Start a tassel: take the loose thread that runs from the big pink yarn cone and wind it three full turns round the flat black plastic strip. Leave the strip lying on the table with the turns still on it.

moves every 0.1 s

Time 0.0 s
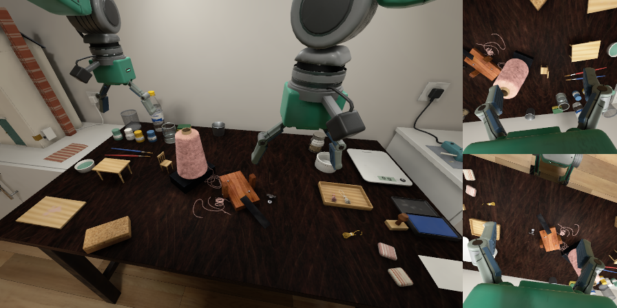C537 R528554313500600500401500510116e586466260 L430554367500600500401500510116e427472286

R501499499 L501498499
B500505506
B501518520
B501535538
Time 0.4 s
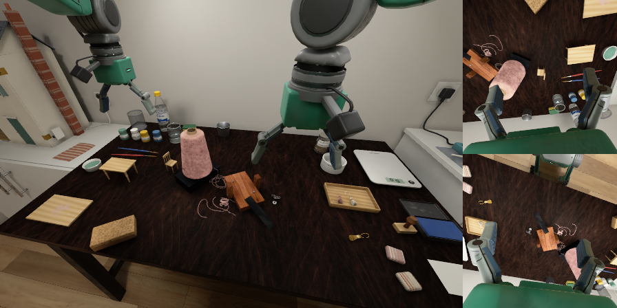C537 R527554313499600500401499510116e585466259 L429553367499600500401499510116e425472287

B502546549
B501547550
L490502499 B501538541
B501521524
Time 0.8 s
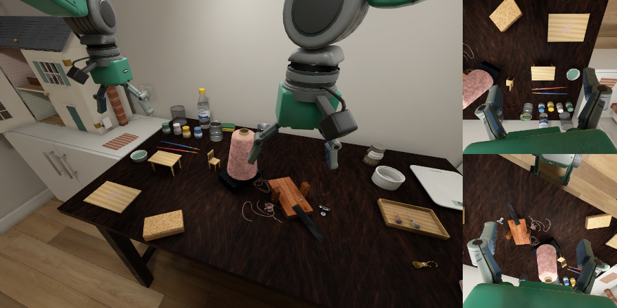C537 R527554313502600499401502510116e589466259 L429555367502600500401502510116e430472286

hold
hold
hold
hold
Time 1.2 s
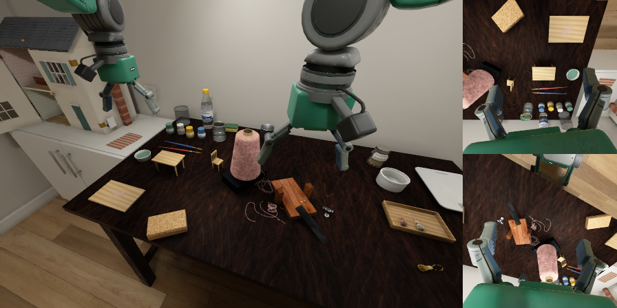C537 R530554313499600500401499510116e588466260 L432553367499600500401499511116e428471286

hold
hold
hold
hold
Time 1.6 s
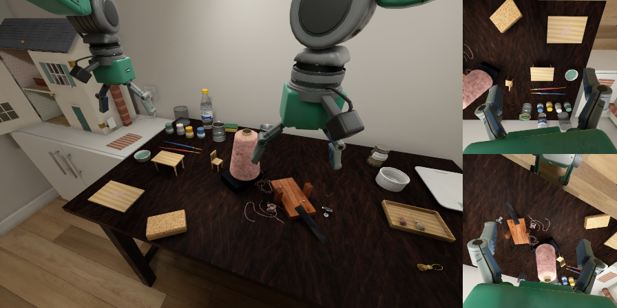C537 R528554313500600500401500510116e586466260 L430554367500600500401500510116e426472286

hold
hold
R505506510502492502491 L522506496505501499491 B500500500
R506513521503485503482 L541515493511503498481
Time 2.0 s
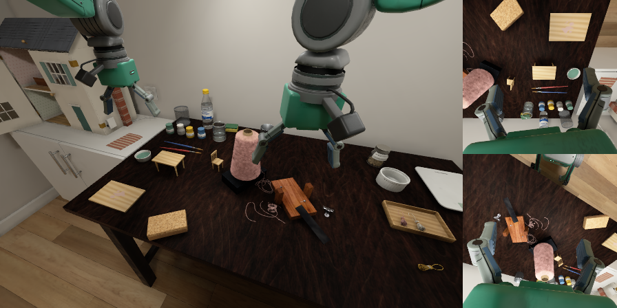C537 R529556316499600501400499503116e587467261 L435556367501600504401501511116e428471286

R506517528504482504500 L550520491514504497500
R506516528505481504474 L549520491514503497476
R506516527505481504500 L549519491513503496500
R506516527505481503482 L549519491513504496491
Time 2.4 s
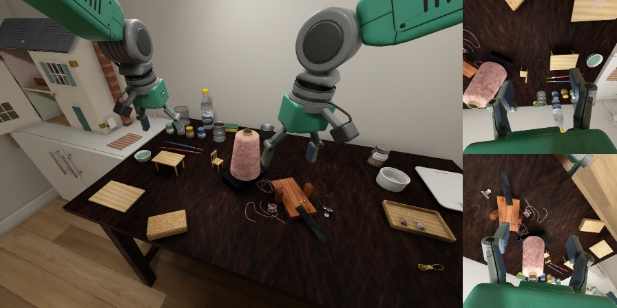C537 R530563328492600506403494476086e591474270 L455565364507597523401503517085e436468280

R505517527505481503500e513525524 L549519491513504496500
R505516527505481503491 L548519491514504497491
R505516527504482504500 L548519491514503497500
R505516526504482504492 L549519491513503496491
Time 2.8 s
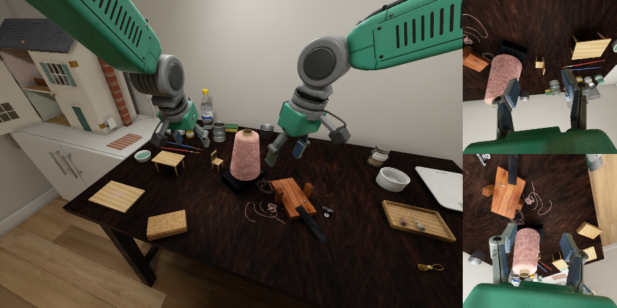C537 R532570339486599508413491451068e596484279 L474574360512590541403503522066e447468277

R505516526505481504500 L548519491513504496500
R505515525505482503500 L545518492513504496500
R503509516503489502500 L528511494
L510503497503501499500
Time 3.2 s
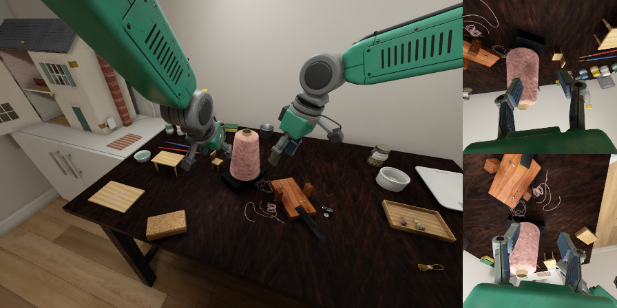C537 R533576348480598509425491434064e599493285 L489580358517584552404503526060e460472275

R498498499 Le496502505
hold
Le493501506
hold
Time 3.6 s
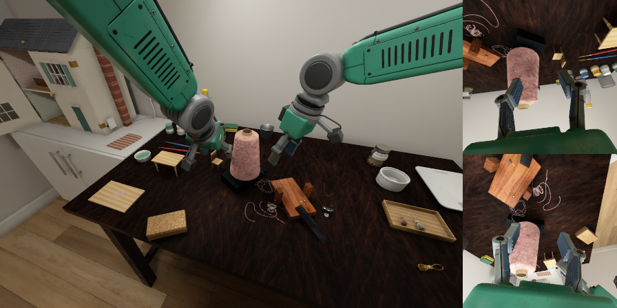C537 R533576348480598510425491434064e600493285 L489580358517583553404503527060e459471276

Le494502506
L499498499
Le493501507
hold
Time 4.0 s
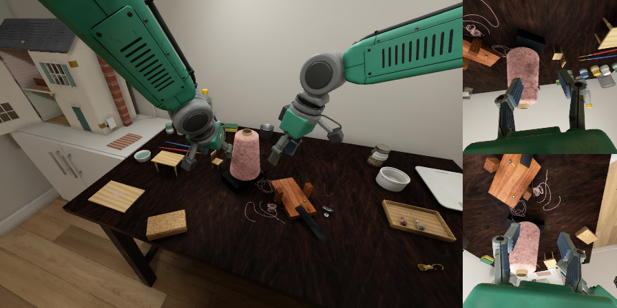C537 R534576348480598510425491434064e600493285 L489580358517583553404503527060e457471277

Le491502508
Le489502509
R499498499 Le485502511
Le482502512
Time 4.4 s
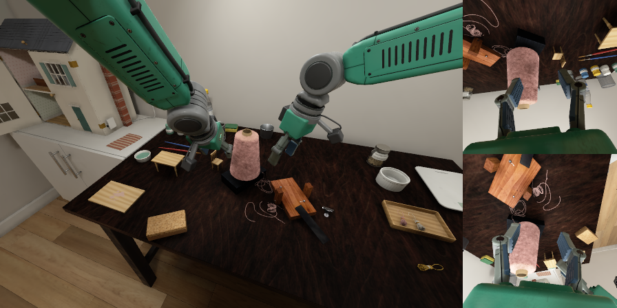C537 R534576348480598510425491434064e600493285 L489580358517583552404503527060e454471279

Le476504515
Le468506520
L499499499e460509525
R499501503501497500491 L505501499502500499490e472511522
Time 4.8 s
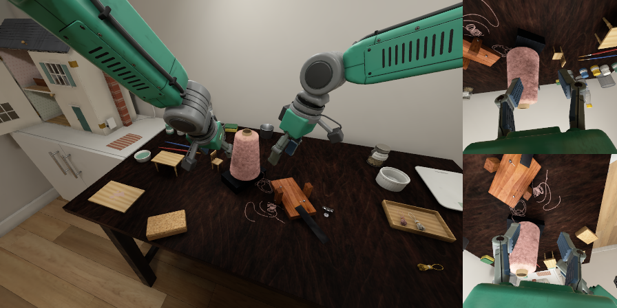C537 R534576348480597510425491434064e600493285 L489580358517583553404503527060e442472285

R501507512502491501500 L520508496506501498500e504512514
R504512520503486503482 L536516492510503498481e520518515
R506515524504483504500 L546519491512504498500e519526523
R506516526504482504474 L548519492513504497491e516533527
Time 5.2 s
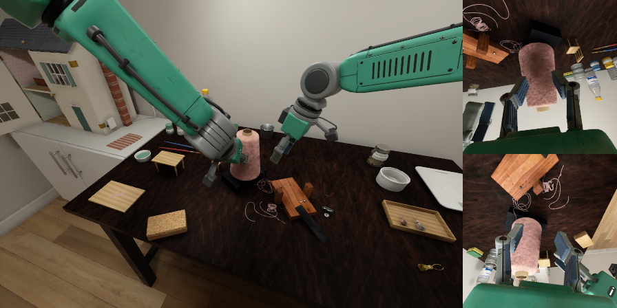C537 R535581357474596509441492420044e602502289 L504587356522575563405502531037e445479292

R504516527504481503500 L549518492514504496500e522535525
R504516526504481503491 L548519491514504496491e529536520
R504516526505481504500 L548518490514504496500e533538517
R504516526505482504492 L544517490513504496500e526543519
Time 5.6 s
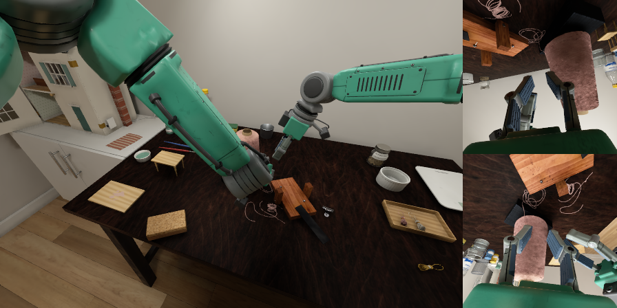C537 R537588368467594506465494407024e602515295 L524595352529560575407500536023e456493300

R503516525505481503500 L528511493509502497500e513532515
R501516524505481503494 L509504498e503516508
R499518521504484503500
R497521518504487503500
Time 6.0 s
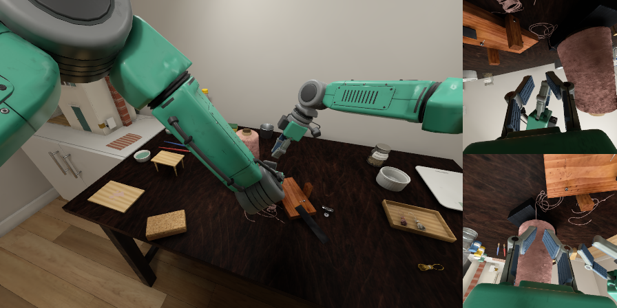C537 R538596378461592502489498401014e596528300 L529597351531555577407500537023e459501303

R492527512503492501500
R488531506
R490521501
hold
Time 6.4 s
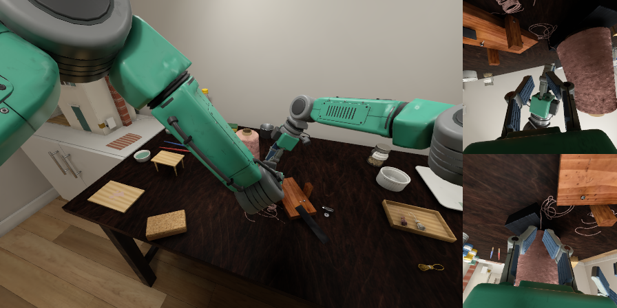C537 R534606381461592502494500400014e589537303 L529597351531556577407500537023e459501303

hold
R500498498
hold
hold
R498498498 L498498499
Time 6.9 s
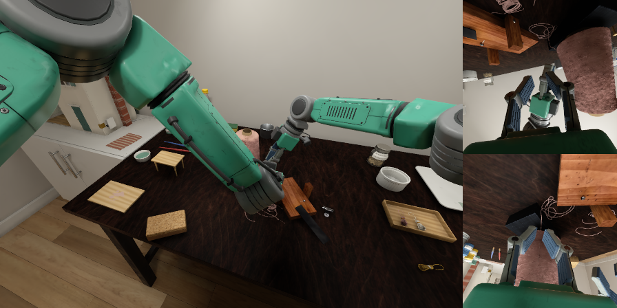C537 R535606381461592502494500400014e590537303 L529597351531556577407500537023e459501303

R498497497 L498497498
L498497499
hold
hold
hold
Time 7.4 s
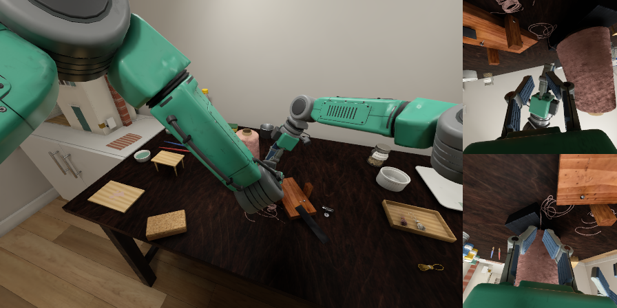C537 R534606380461592502494500400014e590537303 L529597351531556577407500537023e459500303

R494507498
R489517498
R487523498
R489520499
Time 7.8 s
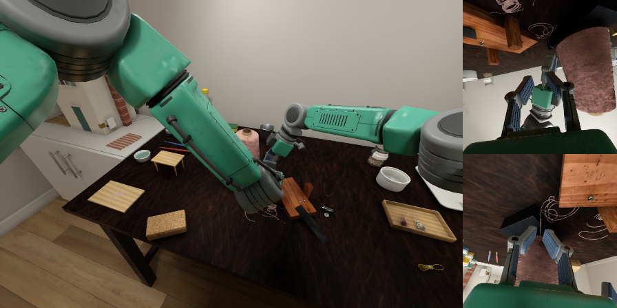C537 R531613380461592502494500400014e587540304 L529597351531556577407500537023e459500303

R491514498
R495508498
hold
R499500498
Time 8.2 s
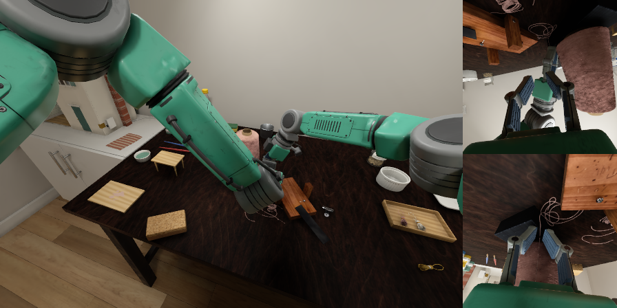C537 R529617380461592503494500400014e585543304 L529597351531556577407500537023e459500303

R499499498500500500486
hold
hold
hold
hold
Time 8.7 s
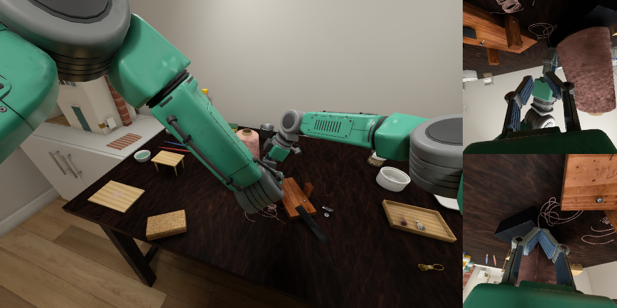C537 R529617380461592502494500400000e585543304 L529597351531556577407500537023e459500303

hold
hold
R499498499
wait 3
R504487498 L499499500
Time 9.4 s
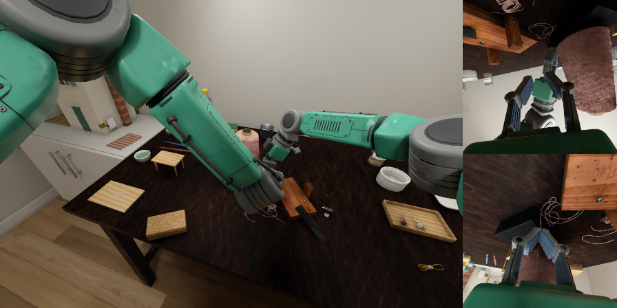C537 R529617380461592502494500400000e585543304 L529597351531556577407500537023e459500303

R509475497500499500500e510493498 L501501503
R516467494500495501500e516489497 L507508515503499499500e501523512
R520468491500490502500 L514517529506498498500e503542519
R522470490500487502500 L517524540507496497500
